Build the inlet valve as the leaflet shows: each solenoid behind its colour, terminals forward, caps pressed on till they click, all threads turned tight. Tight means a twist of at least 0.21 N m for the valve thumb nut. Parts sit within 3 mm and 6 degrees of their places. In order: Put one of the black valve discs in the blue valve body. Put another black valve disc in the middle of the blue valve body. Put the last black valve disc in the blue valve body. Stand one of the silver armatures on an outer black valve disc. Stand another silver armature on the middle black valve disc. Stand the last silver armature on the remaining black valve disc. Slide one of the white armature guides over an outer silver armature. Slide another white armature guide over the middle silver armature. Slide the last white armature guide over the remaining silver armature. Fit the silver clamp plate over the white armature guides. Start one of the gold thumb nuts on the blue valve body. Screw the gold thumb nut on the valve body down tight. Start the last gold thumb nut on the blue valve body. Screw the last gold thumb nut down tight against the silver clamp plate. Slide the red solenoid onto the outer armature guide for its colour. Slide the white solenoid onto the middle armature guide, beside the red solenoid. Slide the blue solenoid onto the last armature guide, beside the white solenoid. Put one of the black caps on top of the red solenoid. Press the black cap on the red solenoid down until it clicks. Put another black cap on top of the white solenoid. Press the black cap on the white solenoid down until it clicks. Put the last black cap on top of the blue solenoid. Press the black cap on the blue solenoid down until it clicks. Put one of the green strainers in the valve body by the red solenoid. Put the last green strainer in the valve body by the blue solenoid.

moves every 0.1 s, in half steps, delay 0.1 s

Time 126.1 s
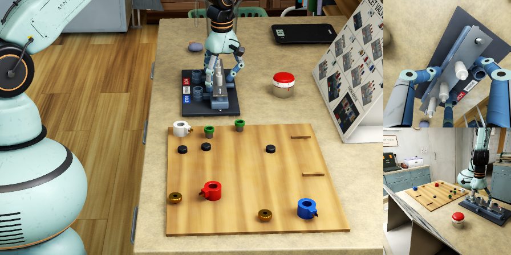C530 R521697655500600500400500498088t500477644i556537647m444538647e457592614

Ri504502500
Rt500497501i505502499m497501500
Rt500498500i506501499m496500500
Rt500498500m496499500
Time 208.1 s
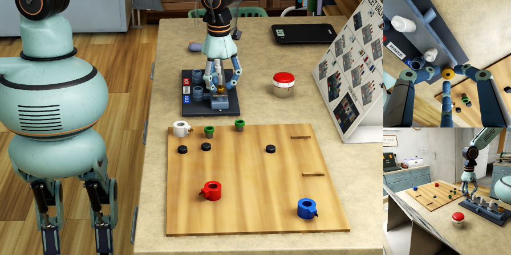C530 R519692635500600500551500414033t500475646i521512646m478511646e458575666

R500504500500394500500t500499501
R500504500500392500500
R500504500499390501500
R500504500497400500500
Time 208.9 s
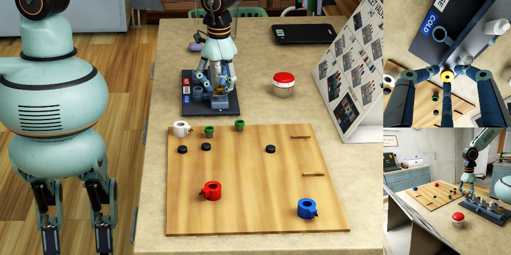C530 R519693635500600500599500516034t500475647i522512646m478512647e458576666

hold
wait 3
Rt500505500i496498501m505498500
hold
R500500500500502500500t500505500i496498500m505497500
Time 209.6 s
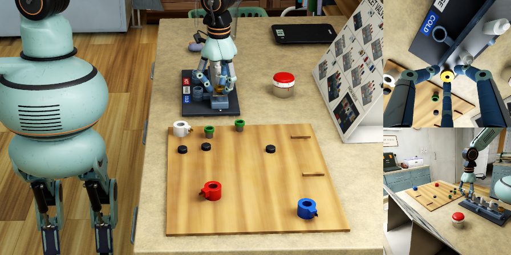C530 R519693635500600500599500516031t500477647i521511647m480512647e458576666

R500500500500504500500t500505500i495497500m500500499
R499500501500512500500t500505500i499500500
R499500501500526500500t500503498i495497498m507496497
R500500500500558500500t500506497i490495495m513492495
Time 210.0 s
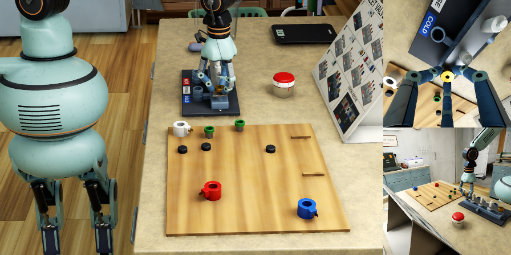C530 R519693635500600500600500509026t500481647i518510647m479512647e458576666

R501500499500592500500t500508495i487493493m516490493
R500500500501606499500i485495493
R500500500501610499500t500510495i483495492m515490492
R499500499503608500500t500511495i482495491m516489491
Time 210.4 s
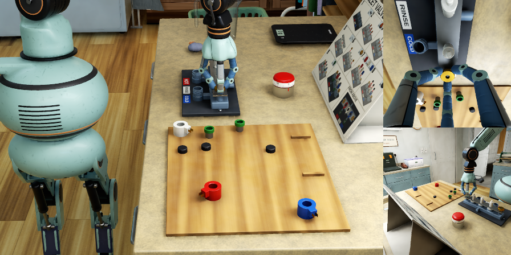C530 R519693635501600500583499444023t500482646i518508647m482511647e458576666

R499500499503610500500i481495491m517489491
R499500499500610500500
R497498500500610500500i480495490
R497498500501610501500
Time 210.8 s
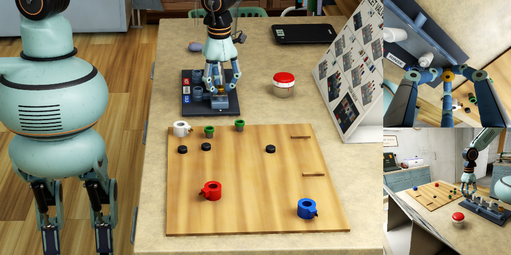C530 R520693635500600500515500401023t500482646i519508646m483511646e458576666

R496500499503610500500i480496491m516488492
R496500499501610499500
R496498501500610500500
R496500501501608501500
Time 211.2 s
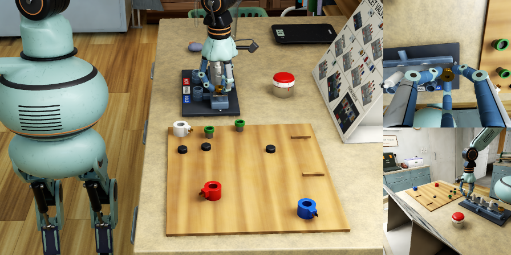C530 R520693635501600500437500423023t500481646i519508646m483510647e458576666

R496500501501608501500t500512494i479497490m515489491
R496500501500610500500
R496500501500600500500
R496500501500564500500
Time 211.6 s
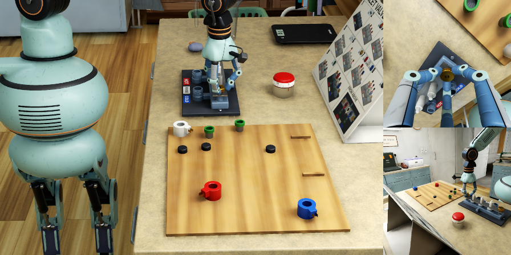C530 R520694635500600500400500493023t500480646i517509646m483509646e458576666

Ri482495491m515491492
Ri484493492
hold
Rt500510496i488494495m512493495
Rt500504499i496498499m504498499
R497500503501496501500t500499500i501501500m499500500
R499500501501484501500t500497500i502502500m497502500
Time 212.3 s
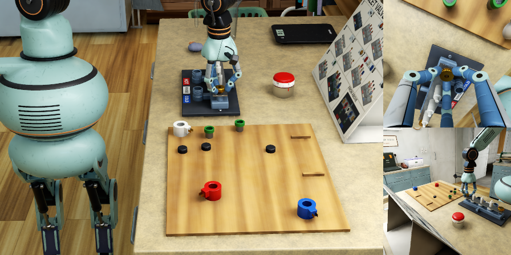C530 R519693635500600499401500512024t500479647i516510646m482509647e458576666

R499500501500466500500t500497499i503503499m496502499
R499498501499434499500
R500496500500406500500m498501500
R500494500500394500500i501500500m499501500
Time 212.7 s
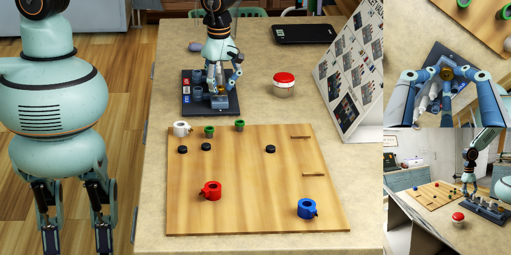C530 R519693635500600500401500484031t500476646i519513646m479511646e458576666

R500496500500394500500i502500501m499501501
R500496500497392500500t500499501
R500496500497392500500m500501500
R500498500500394500500
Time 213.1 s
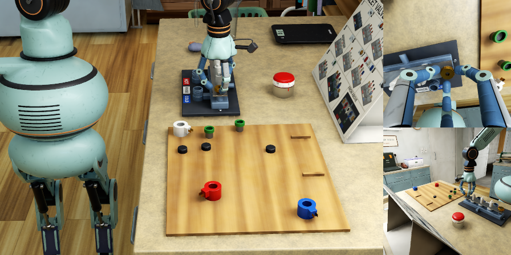C530 R519692635500600500444500417033t500475646i521513646m478512647e458575666

R500500500500394500500i501500500
R500500500500392500500
R500500500499392501500
R500502500499394501500
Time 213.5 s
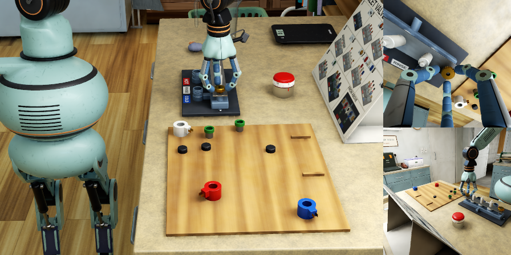C530 R519692635500600500523500403034t500475647i522513646m478512646e458575666

R500504500500392500500
R501504499500390500500
R500504500500394500500
R500504500499392499500
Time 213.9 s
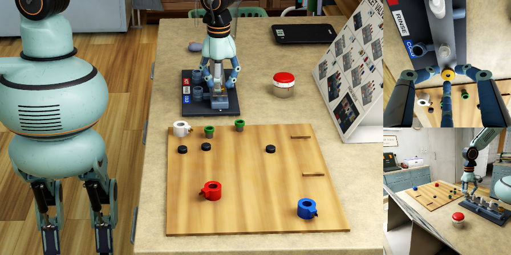C530 R519693635500600500586500450034t500475647i522513646m478512646e458576666

R500504500497398500500
R500502500499438501500
hold
R500500500500498500500
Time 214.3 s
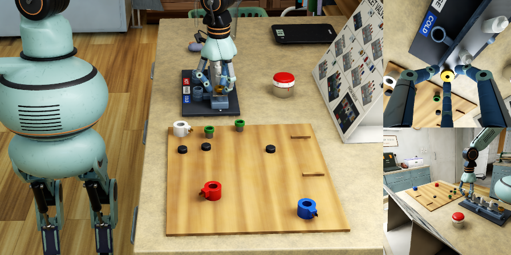C530 R519693635500600500599500515034t500475647i522513646m478512646e458576666

hold
Rt500506499i496497500m504498500
hold
Rt500506500
Rt500504500i496498500m500501500
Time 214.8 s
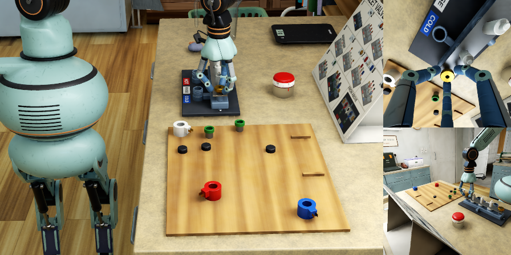C530 R519693635500600500599500516029t500479646i520511647m480511647e458576666

R500500500500504500500t500499500i496498500
R500502500500512500500t500501499i499499499m502499499
R500502500500526500500t500506498i494496497m509494497
R500500500500560500500t500509497i491495495m511493495
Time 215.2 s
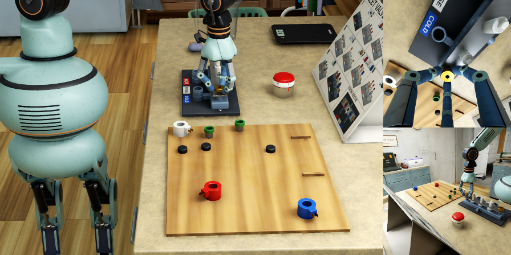C530 R519693635500600500599500512027t500480647i518510647m480512647e458576666

R500500500501592499500t500509497i489495495m512492495
R500500500501604499500t500510496i486495494m512492494
R500500500503608500500t500511495i485494493m514491493
R500500500501610501500t500512494i483493492m515490492
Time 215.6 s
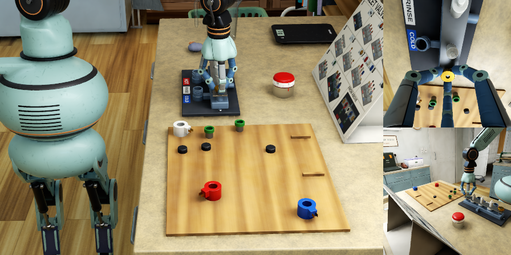C530 R519693635500600500588499453024t500482646i518509646m482512646e458576666

R499500499500610500500i482493491m516489491
R499500499500610500500
R499500499501610499500m515489492
R499500499501610499500i482494492
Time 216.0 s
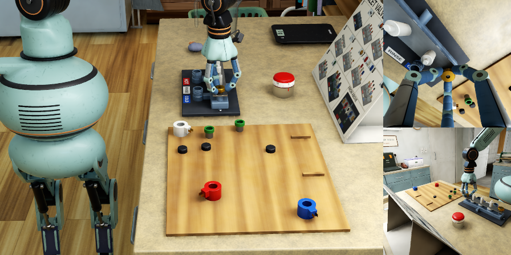C530 R519694635500600500526500403023t500482646i518508646m483512646e458576666

R496500499500608500500
R496500499501608501500
R497500500503610500500
R497500500500610500500
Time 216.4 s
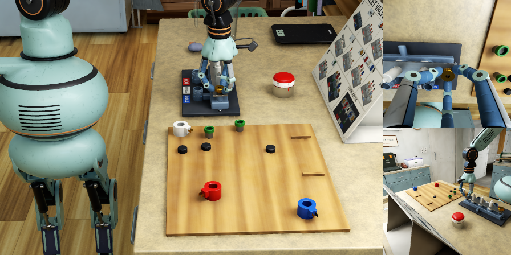C530 R520694635500600500446500416023t500481646i519508646m483511646e458576666

R496500499500608500500t500513494i481495491m514490493
R496500501501610501500
R496500501501602501500
R496500501500564500500
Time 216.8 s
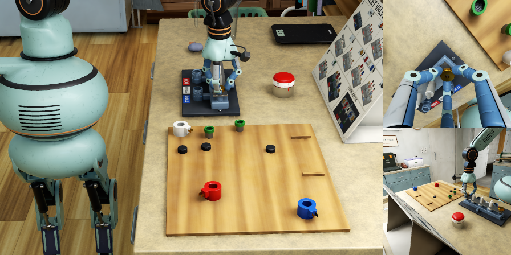C530 R520694635500600500401500483023t500481646i518509646m482510646e458576666

R496500501500524500500
Ri484494492m515492492
hold
Rt500510495i488495494m512494494
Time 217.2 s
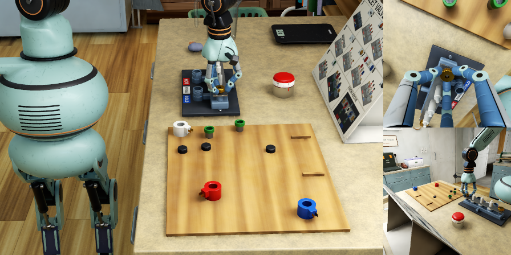C530 R520694635500600500401500513023t500481646i517509646m482510646e458576666

Rt500504499i496498499m504498499
R496500504500494500500t500499500i501501500m499500500
R497500503500482500500t500497500i503502500m497502500
R497500503500466500500t500496500i503503500m496503500
R499498501500434500500t500498499m497502500
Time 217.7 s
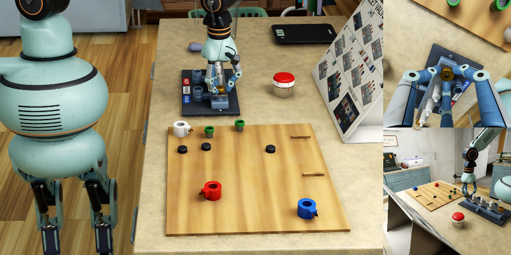C530 R519694635500600500400500504028t500478647i519510646m480510646e458576666

R500496500499404501500i501501500
R500494500499392501500t500499500
R500494500500392500500i501501500m500501500
R500496500500392500500
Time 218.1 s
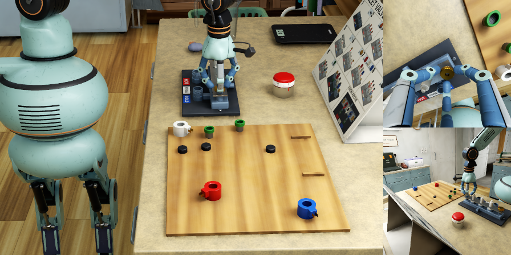C530 R519693635500600500421500438032t500476646i521512646m478512646e458576666

R500498500500392500500t500499500
R500498500499392499500
R500498500499392499500
R500500500499390501500
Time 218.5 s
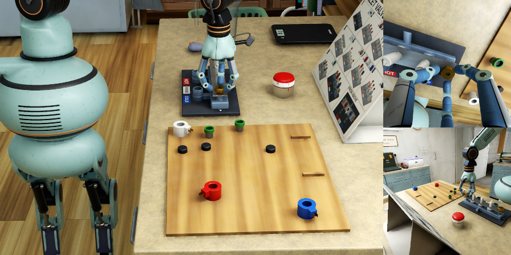C530 R519692635501600500491500400034t500475647i522512646m478513646e458575666

R500500500499390501500
R501502499500392500500
R500504500500392500500
R500504500500394500500
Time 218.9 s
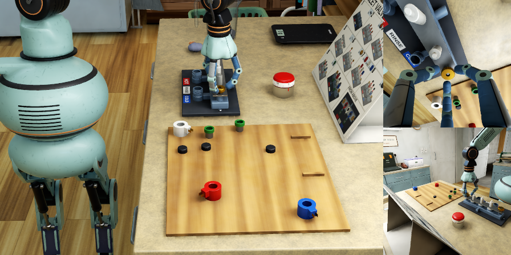C530 R519692635500600500567500426034t500475647i522513646m478513646e458575666

R500504500499392501500
R500506500497390500500
R500506500499398499500
R500502500500438500500
